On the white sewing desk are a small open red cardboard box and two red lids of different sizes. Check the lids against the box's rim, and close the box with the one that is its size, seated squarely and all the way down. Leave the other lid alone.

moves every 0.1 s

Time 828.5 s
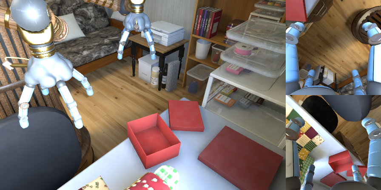C537 R436602373500600500570500571195t500390679i609500679m500609679r391500679e402572462 L494603484500600500430500428196t500610679i610500679m500390679r390500679e474574577

R498499500 L498499500t500499500i497500500m500503500r503500500
Lt500499499m500509502
Li497500500m500518505r503500500
Lt500498500i498500500m500518505r502500500
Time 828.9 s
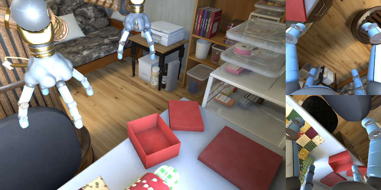C537 R436602373500600500570500571195t500390679i609500679m500609679r391500679e402572462 L494603484500600500430500429187t500609678i606500679m500402682r394500679e474574577

Lt500496501i498500500m500518504r502500500
Lt500495501m500518503
Lt500495501m500518502
Lt500495500m500518501
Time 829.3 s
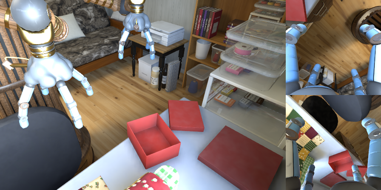C537 R436602373500600500570500571195t500390679i609500679m500609679r391500679e402572462 L494603484500600500430500429159t500603679i604500679m500424686r396500679e474574577

Lt500495500m500518500
Lt500494500m500518499
Lt500493500m500518498
Lt500492500m500518497
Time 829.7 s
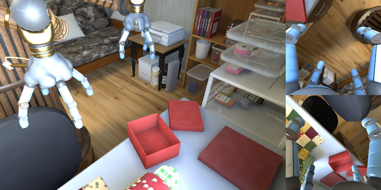C537 R436602373499600500570500571195t500390679i609500679m500609679r391500679e402572462 L494603484500600500430500429129t500594679i604500679m500446684r396500679e474574577

Lt500492500m500518497
Lm500517496
Lm500517495
Lm500517494
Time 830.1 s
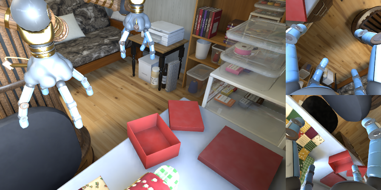C537 R436602373499600500570500571195t500390679i609500679m500609679r391500679e402572462 L494603484500600500430500429102t500588679i604500679m500467679r396500679e474574577

L497498500m500516493
Lm500516493
Lm500515492
Lm500515491
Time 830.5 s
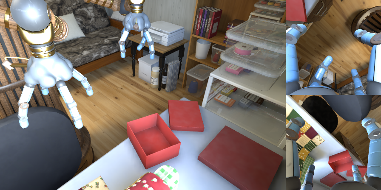C537 R436602373500600500570500571195t500390679i609500679m500609679r391500679e402572462 L494602484500600500430500429083t500588679i604500679m500486671r396500679e474574577

Lm500514491
Lm500514490
Lm500513489
L498500501m500512489
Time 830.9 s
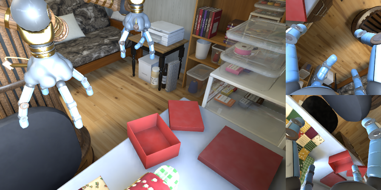C537 R436602373499600500570500571195t500390679i609500679m500609679r391500679e402572462 L494603484500600500430500429066t500588679i604500679m500503658r396500679e474574577

L498501501499500500500m500512488
L499502502m500511488
L499504502499499501500m500510488e495509501
L499505503498498501500m500509487e493513501
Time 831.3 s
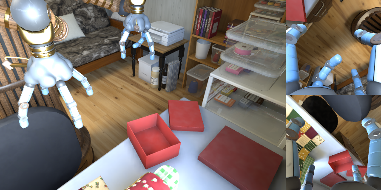C537 R436602373500600500570500571195t500390679i609500679m500609679r391500679e402572462 L494604485499600498431498428053t500587679i604500679m500516644r396500679e472576578

L499506503498499501500m500509487e492513503
L498507504498499501500m500508486e491513503
L498508504497499501500m500507486e489514504
L499509505497498501500m500505488e488516504
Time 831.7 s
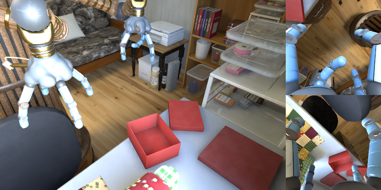C537 R436602373500600500570500571195t500390679i609500679m500609679r391500679e402572462 L494608486497600494432494427043t500588679i604500679m500525627r396500679e468582579

L499510505497498501500m500503491e487517503
L498510505496498502500t500498499m500501492e485519503
L498511505496498502500t500496499m500500494e483520503
L498512506496498501500t500496499m500499494e482521502
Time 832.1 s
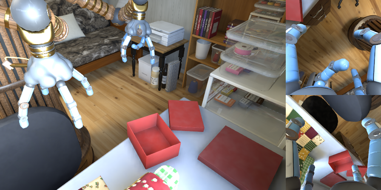C537 R436602373500600500570500571195t500390679i609500679m500609679r391500679e402572462 L494613488494599488435487425039t500585678i604500679m500527618r396500679e461590581

L498513506496497501500t500496499m500499495e481522502
L498513505496497501500t500497499e481522500
L498513505495497501500t500498499e479523499
L497514505495497501500t500498499e477524498
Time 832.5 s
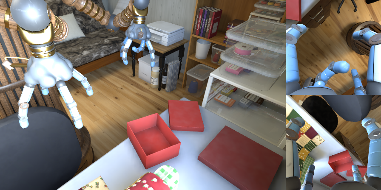C537 R436602373500600500570500571195t500390679i609500679m500609679r391500679e402572462 L494620491493598480439480423036t500581677i604500679m500526613r396500679e451601581

L497514505495497501500t500498499e476524497
L497514504494497501500t500498499e475524495
L497515504494496501500t500498499e474524494
L497514503494496501500t500498499e474523492
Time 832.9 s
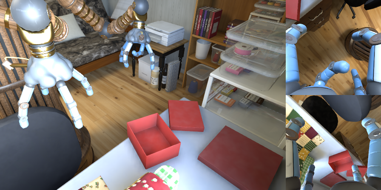C537 R436602373499600500570500571195t500390679i609500679m500609679r391500679e402572462 L493627492493595471443472422033t500578676i604500679m500526613r396500679e439612579

L497514503494496500500t500497499e473523489
L498514503494495500500e473523487
L498513502494495500500e474522485
L498512501494496500500e474521483
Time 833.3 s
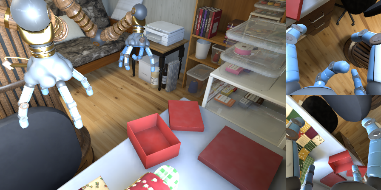C537 R436602373499600500570500571195t500390679i609500679m500609679r391500679e402572462 L493633493495592461449464422031t500576675i604500679m500526613r396500679e426622573

L497512500494496500500e474520482
L498512500494495499500e475519480
L499511499494494499500e475519478
L499509499494494499500e477517476
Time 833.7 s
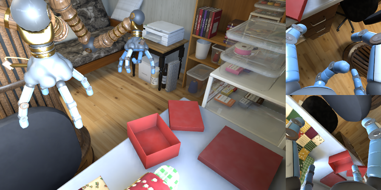C537 R436602373500600500570500571195t500390679i609500679m500609679r391500679e402572462 L493639492499587451455456422031t500576675i604500679m500526613r396500679e414632564

L500509499494495499500e478515474
L501508498494495499500e480514473
L501507497494494498500e481512472
L501506497495494498500e482511471
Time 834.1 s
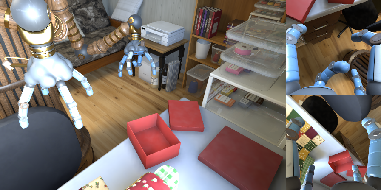C537 R436602373499600500570500571195t500390679i609500679m500609679r391500679e402572462 L494642491506582443460449424031t500576675i604500679m500526613r396500679e404638551

L502505497495495498500e485509470
L504504497495495498500e487507469
L504503496495494498500e489506469
L504502495495494498500
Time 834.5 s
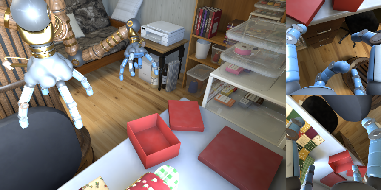C537 R436602373499600500570500571195t500390679i609500679m500609679r391500679e402572462 L497644489513576436465444425031t500576675i604500679m500526613r396500679e397642535

L505501496495494497500
L506500497496494497500
L506500497496494498500
L506499497496495498500e497499473
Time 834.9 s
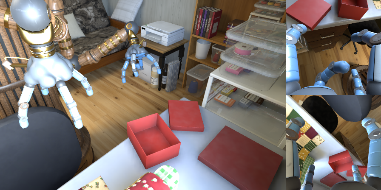C537 R436602373500600500570500571195t500390679i609500679m500609679r391500679e402572462 L500644487522570432469439427031t500576675i604500679m500526613r396500679e394643520

L507498497496495497500e499498471
L507497497496495497500e500498472
L507496497497495497500e501497473
L508495498497495497500e502496474
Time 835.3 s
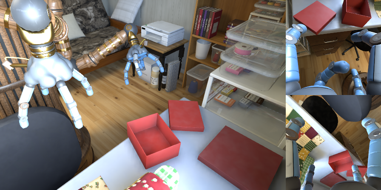C537 R436602373500600500570500571195t500390679i609500679m500609679r391500679e402572462 L505643486530565430472436428031t500576675i604500679m500526613r396500679e394642507

L508495499497495498500e504495475
L507496499497495498500e504495477
L507495499498496497500e504495478
L507494499498496497500e506494479
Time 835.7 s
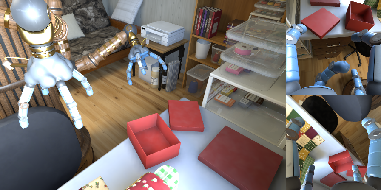C537 R436602373500600500570500571195t500390679i609500679m500609679r391500679e402572462 L509641486537561429474434430031t500576675i604500679m500526613r396500679e396640496

L507494499498496498500e506494480
L506495500498496498500e506494482
L506495500498497498500e506494484
L505495500498497498500e506494486
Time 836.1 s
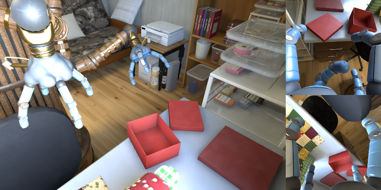C537 R436602373500600500570500571195t500390679i609500679m500609679r391500679e402572462 L513639486542557429476432431031t500576675i604500679m500526613r396500679e399637488

L504495500499497499500e505495487
L504495501499498499500e506495489
L503496501499498499500e505496491
L502497500499498499500e503497492
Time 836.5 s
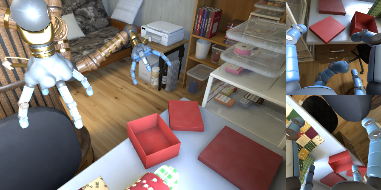C537 R436602373499600500570500571195t500390679i609500679m500609679r391500679e402572462 L515638486545555430478431431031t500576675i604500679m500526613r396500679e401635483

L502497500e503497494
L501497500500499499500e503498496
L500498500e501499497
hold
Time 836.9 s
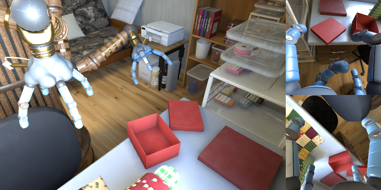C537 R436602373499600500570500571195t500390679i609500679m500609679r391500679e402572462 L516637486546555430478431431031t500576675i604500679m500526613r396500679e402634480

hold
L499499499
L505500493e500503508
L511502486502500502500e504504510
L518504478505502506500e516499505
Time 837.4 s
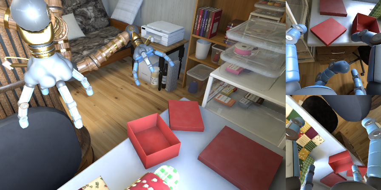C537 R436602373500600500570500571195t500390679i609500679m500609679r391500679e402572462 L519638483545556431479431430031t500576675i604500679m500526613r396500679e403635483

L524505472507503508500e529492495
L527506468508503510500
L528505465510503512500
L529504465511503512500
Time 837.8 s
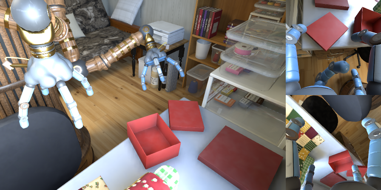C537 R436602373500600500570500571195t500390679i609500679m500609679r391500679e402572462 L531642469530571436485437424031t500576675i605500679m500526613r396500679e419629478

L529504466511503511500
L529505466511503511500
L529506465511503512500
L529508466510503512500
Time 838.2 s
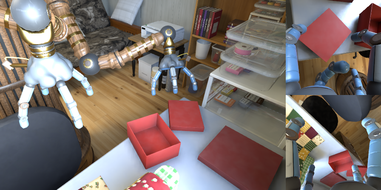C537 R436602373500600500570500571195t500390679i609500679m500609679r391500679e402572462 L544646455511584447492448415031t500576675i605500679m500526613r396500679e438615470

L528510467510503510500
L525514470508502507500
L520518474505501504500
L512519483
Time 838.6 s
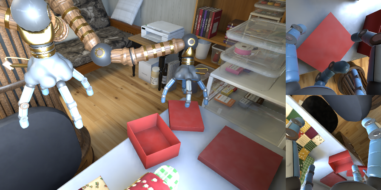C537 R436602373500600500570500571195t500390679i609500679m500609679r391500679e402572462 L556653442497590457495457410031t500576675i605500679m500526613r396500679e454601468

L504516493
L500510499
hold
hold
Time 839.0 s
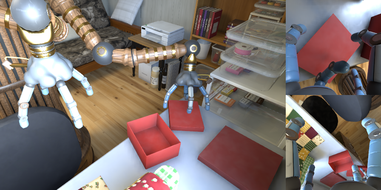C537 R436602373500600500570500571195t500390679i609500679m500609679r391500679e402572462 L557658440498590457495457410031t500576675i605500679m500526613r396500679e454601469

R499500500 L498506500t500502499
L498513500
L498516500t500501499
L498515499t500499500
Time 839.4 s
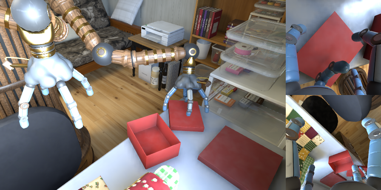C537 R436602373499600500570500571195t500390679i609500679m500609679r391500679e402572462 L557664440498590457495457410032t500577674i605500679m500526613r396500679e454603470

R498499500 L498513500
L498510500t500499500
L498505500
hold
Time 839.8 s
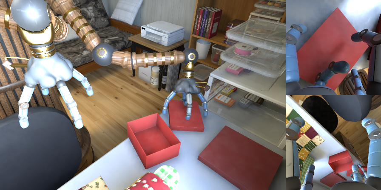C537 R436602373500600500570500571195t500390679i609500679m500609679r391500679e402572462 L557669440498590457495457410031t500576674i605500679m500526613r396500679e453604471

hold
Li499500500r501500500
Lt500499500i495500502r505500502
hold
Li495500502r505500502
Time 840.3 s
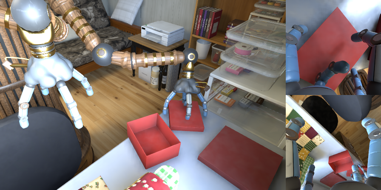C537 R436602373499600500570500571195t500390679i609500679m500609679r391500679e402572462 L557669440498590457495457410030t500575674i601500680m500526613r399500680e453604471

Li495500501r505500501
Li495500501r505500501
Li495500501r505500501
Li495500501r505500501
Li495500501r505500501
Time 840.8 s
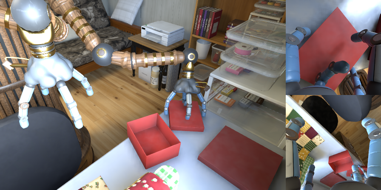C537 R436602373500600500570500571195t500390679i609500679m500609679r391500679e402572462 L557669440498590457495457410030t500575674i594500682m500526613r407500682e453604471

Li495500501r505500501
Li495500501r505500501
Lt500499500i495500501r505500501
Lt500503502i495500501r505500501
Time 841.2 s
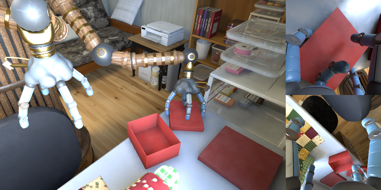C537 R436602373500600500570500571195t500390679i609500679m500609679r391500679e402572462 L557669440498590457495457410029t500574675i589500683m500526613r411500683e453604471

Lt500500502i495500501r505500501
Lt500499501
Lt500501501
hold
L498497500
L498489500t500502501
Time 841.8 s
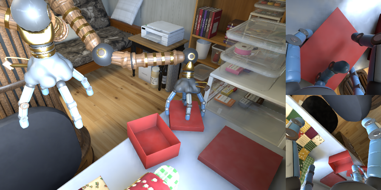C537 R436602373499600500570500571195t500390679i609500679m500609679r391500679e402572462 L557668440498590457495457410032t500577677i588500683m500526613r412500683e453604471

L498479500501499500500
L497467499501497500500
L495457496500495500500
L490452491500493500500
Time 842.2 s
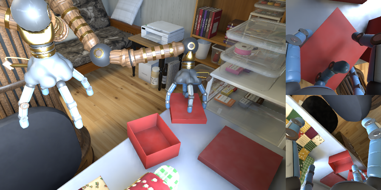C537 R436602373499600500570500571195t500390679i609500679m500609679r391500679e402572462 L556652439501591458501458409034t500579678i588500683m500526613r412500683e451602467

L484453485500491501500e489502492
L476461477500490501500e485513501
L468472470500489501500e480520504
L464484465500489501500e475521502
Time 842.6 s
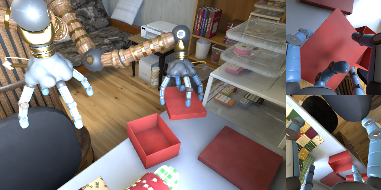C537 R436602373499600500570500571195t500390679i609500679m500609679r391500679e402572462 L545637428508591459516458411034t500579678i588500683m500526613r412500683e443608465

L462494462499490500500e471518498
L461500461499490500500e470516497
L461501462500490501500
L461501463500490501500e472511496
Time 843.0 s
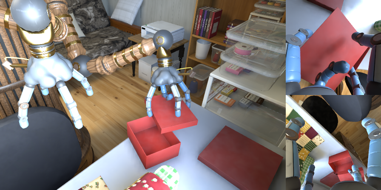C537 R436602373499600500570500571195t500390679i609500679m500609679r391500679e402572462 L529637410515591461530458414034t500579678i588500683m500526613r412500683e429616464

L462501463499491500500e474510498
L464506465499493500500e475509497
L467509468500495500500e478506497
L476512477500497500500
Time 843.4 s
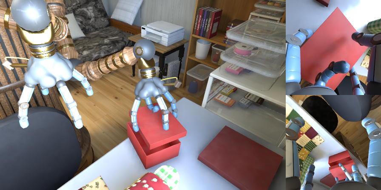C537 R436602373499600500570500571195t500390679i609500679m500609679r391500679e402572462 L515641395519591462539458418034t500579678i588500683m500526613r412500683e417621463

L487513488
L495509497
L498502500
hold
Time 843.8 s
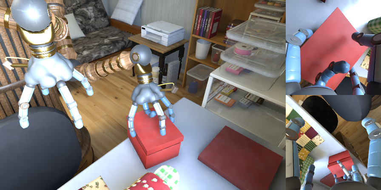C537 R436602373499600500570500571195t500390679i609500679m500609679r391500679e402572462 L513644394519591462540458418034t500579678i588500683m500526613r412500683e414622464

hold
L497501499
L497504499
L497504500
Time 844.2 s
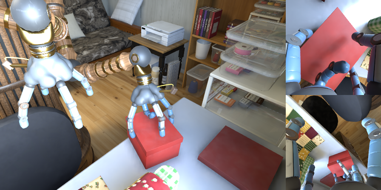C537 R436602373500600500570500571195t500390679i609500679m500609679r391500679e402572462 L512646393519591462540458418034t500579678i588500683m500526613r412500683e414622464

L498503500
L499503500
L499504500
L498506500
